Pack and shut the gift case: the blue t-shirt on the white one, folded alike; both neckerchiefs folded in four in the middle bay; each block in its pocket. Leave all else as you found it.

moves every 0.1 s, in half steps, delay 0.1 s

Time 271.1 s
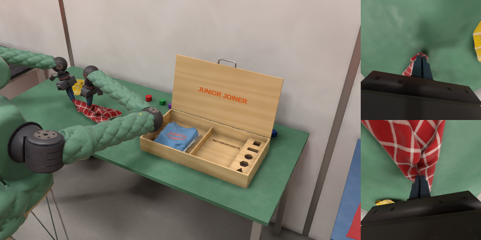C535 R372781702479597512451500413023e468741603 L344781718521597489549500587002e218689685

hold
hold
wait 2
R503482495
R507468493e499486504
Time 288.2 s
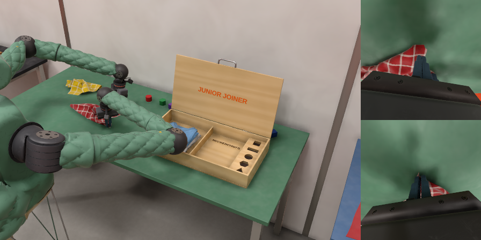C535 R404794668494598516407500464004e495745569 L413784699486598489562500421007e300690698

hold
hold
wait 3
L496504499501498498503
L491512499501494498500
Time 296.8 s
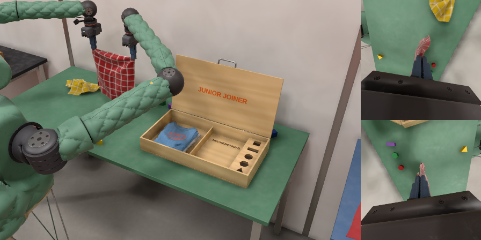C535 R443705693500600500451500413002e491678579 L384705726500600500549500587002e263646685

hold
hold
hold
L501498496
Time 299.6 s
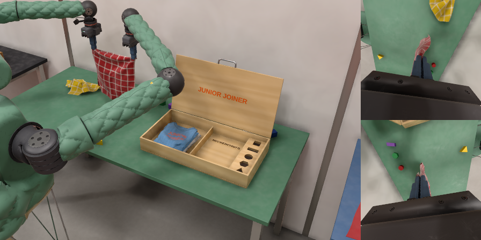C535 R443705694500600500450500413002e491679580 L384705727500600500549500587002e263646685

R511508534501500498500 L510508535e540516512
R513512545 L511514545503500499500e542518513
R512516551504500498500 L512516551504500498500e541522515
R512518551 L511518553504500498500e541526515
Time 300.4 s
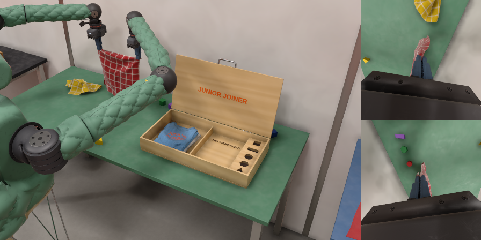C535 R446716712504600506451507413002e484683590 L387716745503600506549493587002e268652689

R479544470512500493500 L478542471513500492500
R475538462512498493500e520524480 L475538462513500492500
R475530457512500493500e521516476 L474530456512500493500
R473522453511500495500 L473522451511500495500e471506497
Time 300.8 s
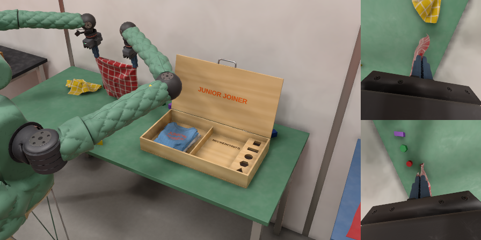C535 R440726704510598517452519415002e490686583 L381726737510598517548481585002e257655688

R472520448509500497500 L471518450509500497500e471504497
R473518446508500496500 L472516448508500496500e471506497
R470520447507500497500 L472520448505500496500e472512498
R471520450504500498500 L471518450504500498500e477512499
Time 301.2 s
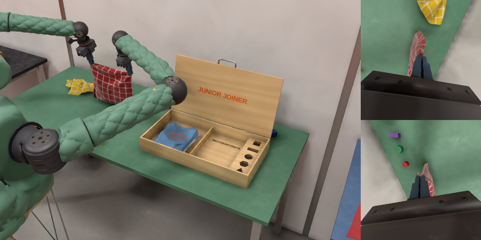C535 R434730694512597522452525416002e496688576 L375730727512597522548475584002e247655686

R471524450 L471522450e483514501
R473526451 L471528450e483514501
R474530452 L472532452
R474532452 L473532453
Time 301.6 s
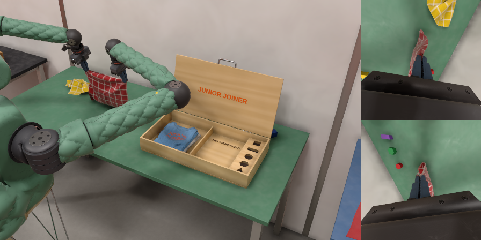C535 R428736684513596523452526416002e499691572 L369736717513597523548474584002e239657684

R473536453 L475534455
R475538455 L475536455e491516503
R475538455 L475536455e493514503
R475536455 L475534455e492520504
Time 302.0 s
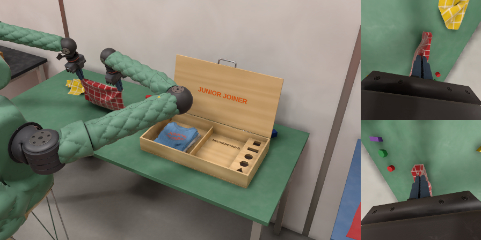C535 R422746674513597523452526416002e501695569 L363746707513597523548474584002e235660684

R475538455 L475538455e485546512
R477538456 L474538456e482554512
R475538457 L474538456
R475536455497500501500 L475536455499500502500
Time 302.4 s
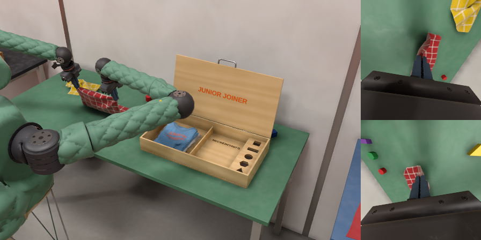C535 R416754665513597522452526416002e502699567 L358754698513597522548474584002e229668684

R476538453495500504500 L475538455495500504500
R477538456494500506500 L475538457493500503500
R476536460492500504500 L477536458492500504500
R480530465493500503500 L480530465494500506500e507510507
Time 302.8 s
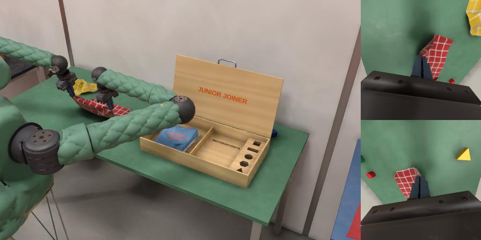C535 R411763656510598518452520415002e503704566 L352763689510598518549480585002e226672685

R484524473493500503500 L484524473495500504500e510506507
R491516482 L491514482496500502500
R495508489 L495506489
R499500494
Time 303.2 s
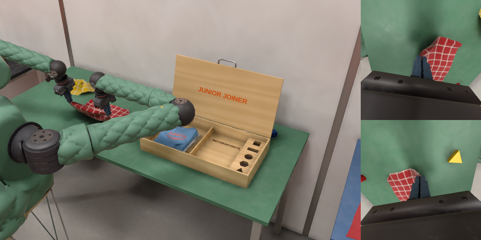C535 R409766653509598516452518414002e503707566 L351766686509598515549482585002e226673685

hold
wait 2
R496502495503500499500 L494502494503498499500e499516504
R487510494504498498500 L488508492504498498500e491532503
R481518492508498496500 L479516491508498496500e478542500
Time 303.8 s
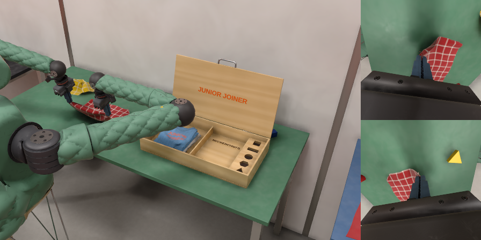C535 R408767653509598517452519414002e503707567 L349767686509598517548481586002e224676685

R476520493511498495500 L473522490511500495500e471542497
R472524491511498495500 L470524487512500493500e471532493
R472526488511500495500 L469526485512498493500
R473528487511500495500 L471528483511498495500
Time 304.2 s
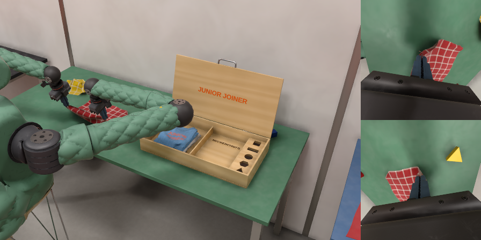C535 R402773651513596524454528416002e501710570 L343773683514596525546472584002e216683682

R473530487511498495500e486516522 L471530483509498497500e471542493
R474528488508498496500 L471528486507498497500e472552491
R473530487505498496500 L471530483505498496500e469546489
R472532484504498498500 L472530481505498496500
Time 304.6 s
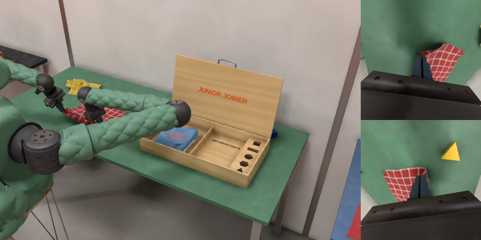C535 R397779649516594530456534417002e498714574 L338779681516594529545467583002e208692679

R473532482504498498500 L473532480506498499500
R476532482504498498500 L474532478
R478532483 L476530479503498499500
R481530482503500499500 L477528480e479530491
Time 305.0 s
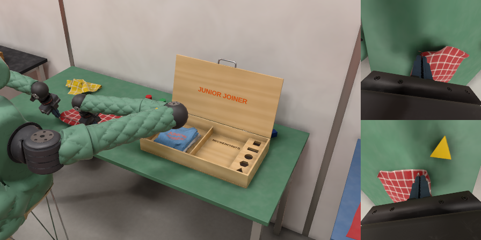C535 R391787646517593533458537417002e496719578 L331787676516593533543464583002e204697677

R482524483 L481526482e484538492
R487518487 L486520486501500498500
R492512490500498500500 L491512489
R497506493
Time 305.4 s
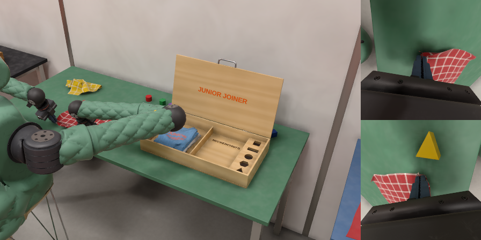C535 R388792644517593533458537418002e494723579 L328792674517593533542463582002e200703675

hold
L501498498
hold
hold
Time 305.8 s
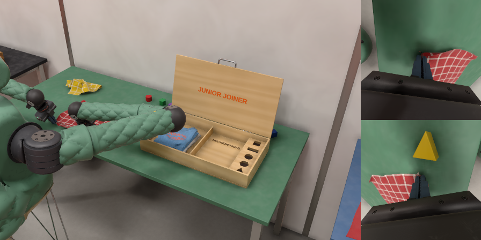C535 R388792643517593533458537417002e494723579 L328792674517593533542463582002e200703675

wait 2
R499498497500500500518 L499496497500498500518
hold
L499498497502500501500
hold
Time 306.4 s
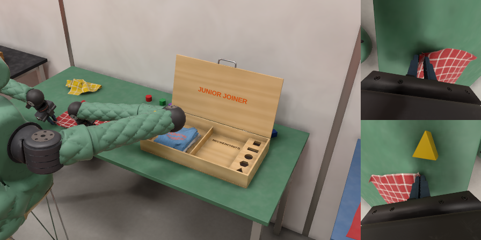C535 R388792643517593533458537417020e494723579 L327792674517593533542462583020e200703675

hold
hold
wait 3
R498496492497500501500 L498496492496500502500
R494496484493500503500 L494496484492500504500
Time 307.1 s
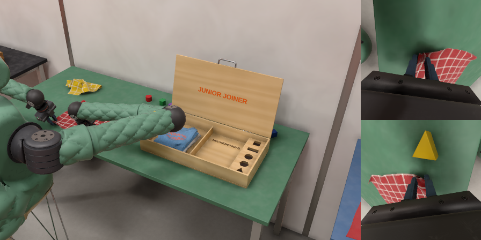C535 R387792642516593532458536417020e494723579 L327792673516593532543465583020e200703675

R490496479488500507500 L490496479488500507500
R486496474484500509500 L486494474486500507500
R485488471484500509500 L485486471483500508500
R485478471482500509500 L487478472482500509500
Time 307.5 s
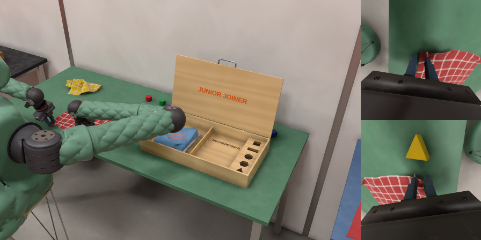C535 R385791638511597523456525414020e494723579 L325791668512597523544475586020e199702674

R493468481482500509500 L493468481482500509500
R499462494484500509500 L499462494483500508500
R505460503486500507500 L503460502486500507500
R506458506487500506500e501474503 L506458506488500507500e516476508
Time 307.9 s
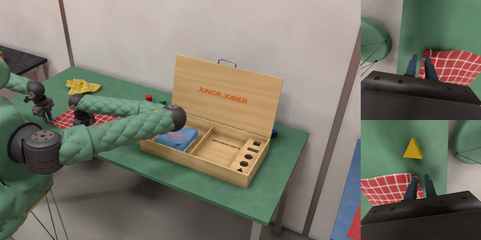C535 R384784636505599510455512411020e495720578 L324784667506599510545488588020e200699674

R507458507489500505500 L506458509491500506500
R506458509491500506500 L507458507491500506500
R506462509492500504500 L507462507491500506500
R507468507493500503500 L507466507492500504500
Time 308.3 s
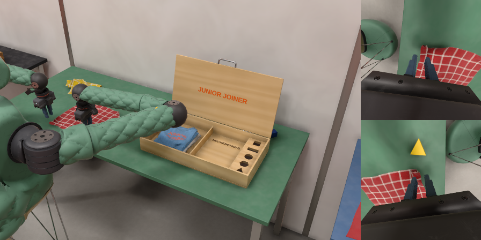C535 R386775639501600503455503411020e496715578 L325775669501600502545497589020e202694675

R506474506495500504500 L506474506
R503482502496500502500 L504482505496500502500
L503490499
hold
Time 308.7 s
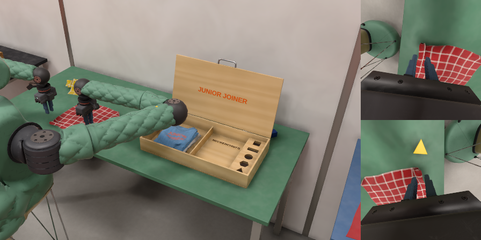C535 R386772640500600500455500411020e496714578 L326772670500600500546500589020e203693676

hold
hold
R503504507500500500493 L503504502500500500493
R505512518 L507512507
R507522529 L512522515
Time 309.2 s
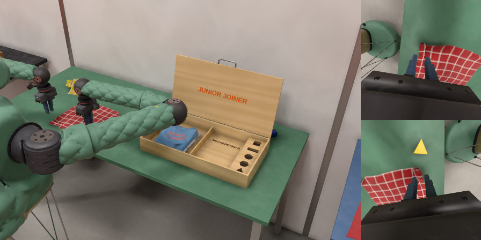C535 R387773641500600500455500411020e495715579 L326773671500600500546500589013e204693676

R508528534 L516528520
R508534539499502502500 L517532521e530502520
R508538539 L517536518499500502500e533500522
R507544533499500502500 L513544516
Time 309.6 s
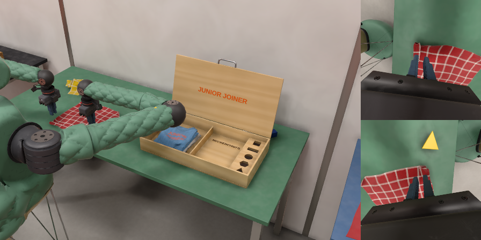C535 R388780649499600499454499411013e493719581 L330780675500600499546501589013e209694680

R505548525 L511548512499500502500
R504548512 L507546504
R502544501 L501544498
R499532497 L499532497
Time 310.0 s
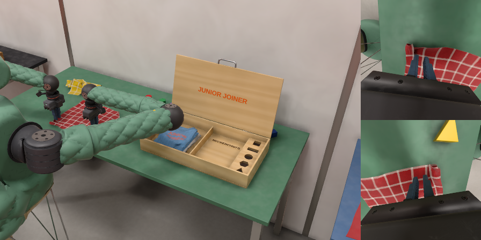C535 R389791654499600498455498411013e492725582 L331791678498600498546502589013e212698682

R499520497e494510506 L499520497
R501510498 L501510498
hold
hold
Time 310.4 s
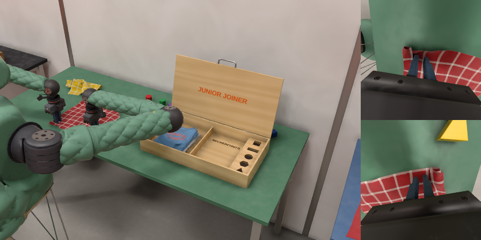C535 R389795654499600499455499411013e491726582 L331795678499600499546501589013e213699683

hold
R498504489500500500519 L496504488498500499519
R493504481 L492504483e498500499
L494504484
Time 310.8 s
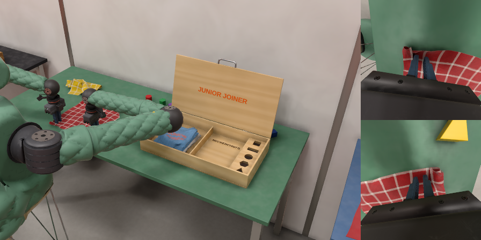C535 R389795653499600499455499411019e492726582 L331795677500600499546501589014e212699682

L497504491
hold
hold
hold
hold
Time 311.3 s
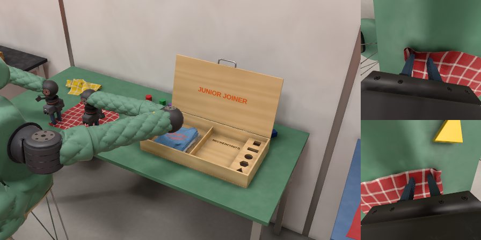C535 R388795652500600499455499411032e492726582 L331795676500600499546501589032e212698682

hold
R494504487497500501519 L496504488499500502518
R492504480 L491504482
R492504483 L493504486
R498504492
L499504494
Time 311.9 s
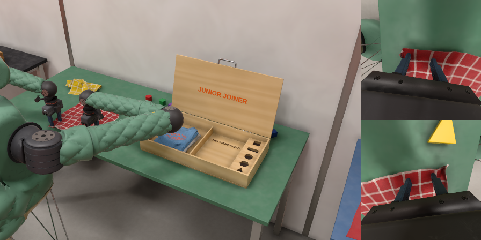C535 R387795650500600499455499411051e492726582 L330795674500600500546500589050e211699682

hold
hold
hold
R496504488499500502518 L494504487497500501519
R492504480 L492504480
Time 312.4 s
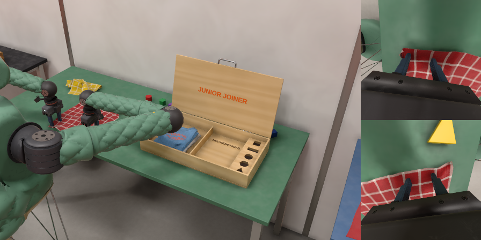C535 R386795649500600500455500411065e492726582 L329795673500600500546500589050e210699681

L492504483
R498504492
hold
hold
hold
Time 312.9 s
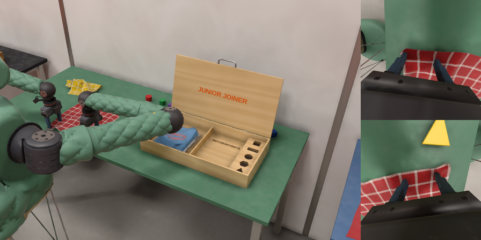C535 R386795648500600500455500411069e492726581 L328795672500600500546500589069e210699681

hold
R496502488496500502519 L494502487496500502519
R492502480 L491502482
R494504484 L494504484
hold
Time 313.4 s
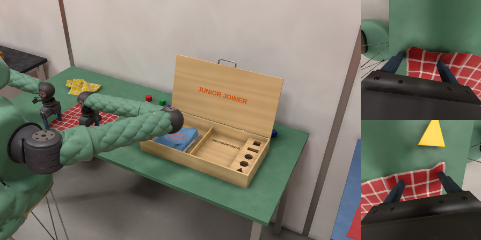C535 R385795646499600499455499411088e492727581 L327794670500600499546501589088e209700680

L499504494
hold
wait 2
R499486494499500502500 L498490496499500502500
R499468494 L498474496
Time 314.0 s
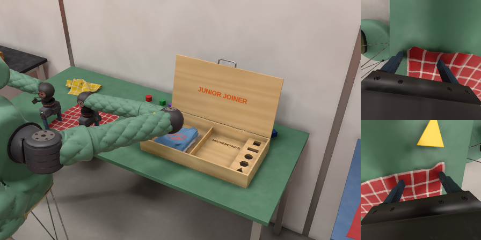C535 R385793646499600499455499411088e492726581 L327793670499600500546501589088e208699680

R498452499500502500500 L499452497500500500500
R499446502501506498500 L501438498501500498500e494478494
R501456506501516498500 L501450503
R505476511500524500500 L503470507
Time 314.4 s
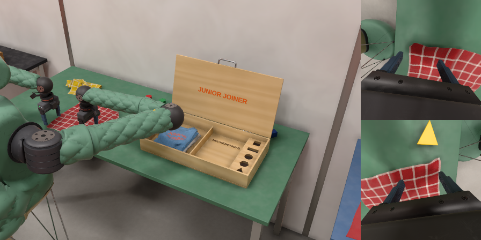C535 R385784647500600500448500415088e492721582 L327783670500600500546500589088e206696678

R511486524500530500500 L507478514
R514486533500532500500e493496510 L509478523
R517486543500532500500e491492513 L508476527
R520486549500530500500 L509476530
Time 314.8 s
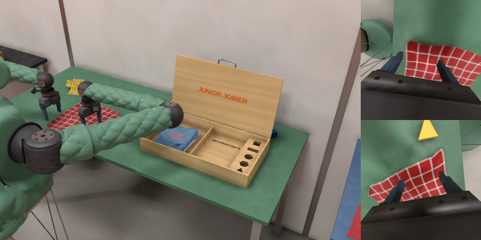C535 R387782654500600500431500427088e491720583 L329780675500600500546500589088e206694678

R524486559503530499500 L512476537
R526486565503532499500 L514474540
R529486572500532500500 L515472546
R531486576500530500500 L516472549e521488512
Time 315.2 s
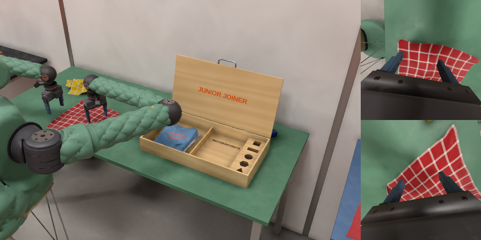C535 R393779668500600500416500445088e489719587 L331775684500600500546500589088e208693679

R531488576500528500500 L514474548e526484512
R530488578503528499500 L514474548
R527488571503526499500e476496529 L513476545
R524488561501522498500 L512476539
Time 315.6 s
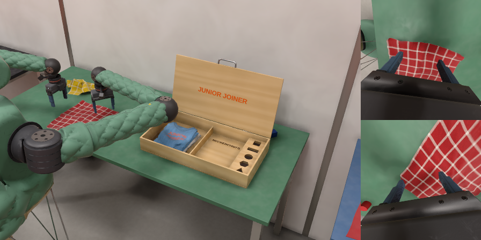C535 R400777687500600500406500465088e485718592 L335769696500600500546500589088e211690681

R519490544500518500500 L511482527
R513492530502512501500 L508486517
R507496514 L504492508
L502494501
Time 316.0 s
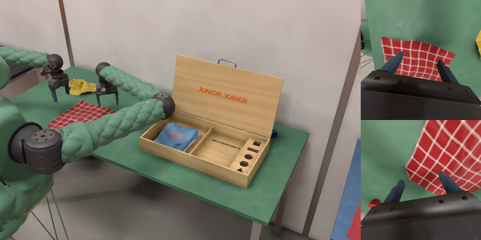C535 R402776693500600500404500472088e482717595 L336767700500600500546500589088e213689682

hold
hold
R503508499501502498460
R506522502501504498460
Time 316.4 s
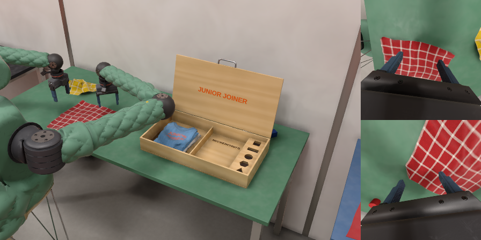C535 R402778693501600500404501473082e482718595 L336767700500600500546500589088e213689682

R507542504501506498460
R507554504499508497460
R504562501499506497463e487530508
R501558498
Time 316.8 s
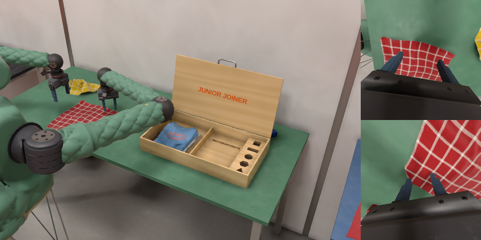C535 R403789694502600500403502477027e481723595 L336767700500600500546500589088e213689682

R499542497
R501526496
R501510498
hold
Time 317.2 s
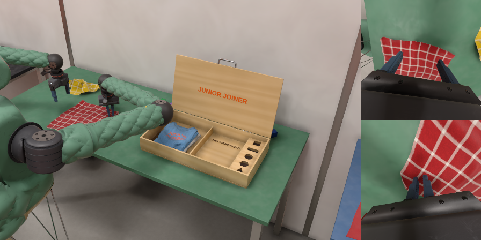C535 R403795694502600500403502477012e480726595 L336767700500600500546500589088e213689682

hold
hold
R510504499501500498518
R516504501
R514504500
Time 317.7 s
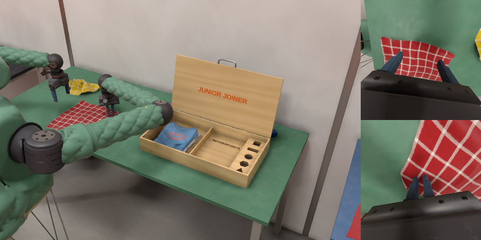C535 R404795695502600501403502477025e481726595 L336767700500600500546500589088e213689682

hold
R502504497500502500497
hold
R502504497501500498496
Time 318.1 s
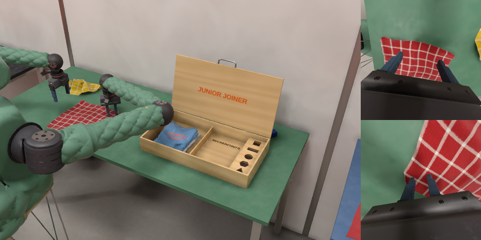C535 R405795695501600500403501478028e481726595 L336767700500600500546500589088e213689682

hold
R502504497501500498503
hold
hold
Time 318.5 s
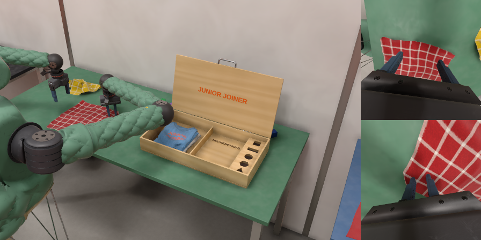C535 R405795695501600501403502477030e481726594 L336767700500600500546500589088e213689682

R502504497
R504504498499500497517
R510504499
R513504499
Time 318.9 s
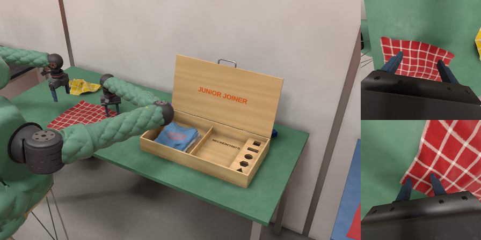C535 R406795695502600501403502477047e481726594 L336767700500600500546500589088e213689682

R513504499
hold
hold
hold
R511504498501500498517
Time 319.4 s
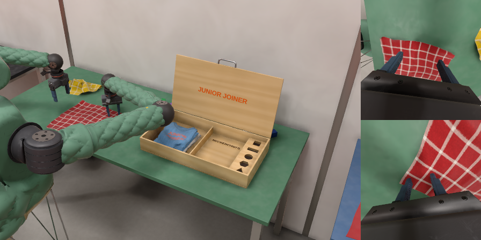C535 R407795695502600501403502477047e482726594 L336767700500600500545500589088e213689682

R517504499
R514504500
hold
hold
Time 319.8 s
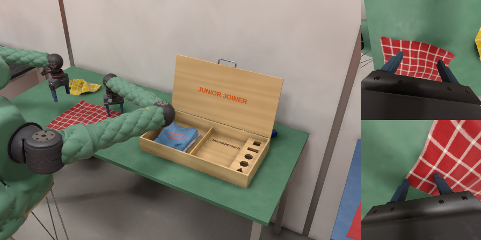C535 R409795696501600501403501477064e482726593 L336767700500600500546500589088e213689682

hold
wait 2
R501488496501496498500 L501504496500500500460
R501470496500492500500 L499514494500502500460
R497448493499490502500e497476508 L497520493500502500460e510502507
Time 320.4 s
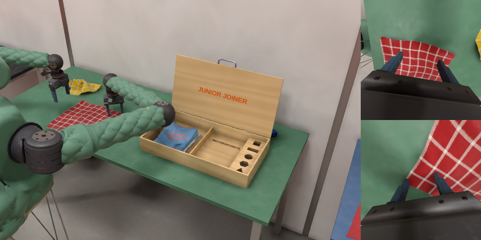C535 R409791696501600500403501474064e483725593 L336770700500600500546500589067e213690682

R495436489499486502500 L498518492500502500460
R494446487500480500500 L498512492
R496466485500474500500 L499506494
R495478482500472500500 L502502497
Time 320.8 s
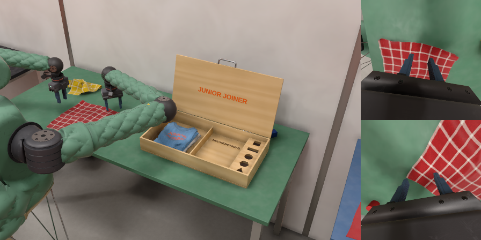C535 R408782694500600500408500461064e484719592 L335773699500600500547500588038e213690682

R494480477500470500500 L502502497
R493482471500472500500 L501502496
R489480466500472500500 L499500497
R485480461500470500500 L499500497
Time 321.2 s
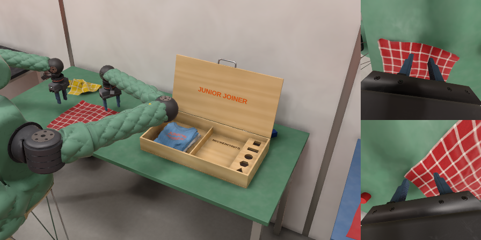C535 R407779688501600500418501442064e487718590 L335774699500600499547500588038e213690682

R484480458499472502500e508490491 L499500497
R485478454499472502500 L501500496
R484478451500472500500 L502500497
R480480446500470500500
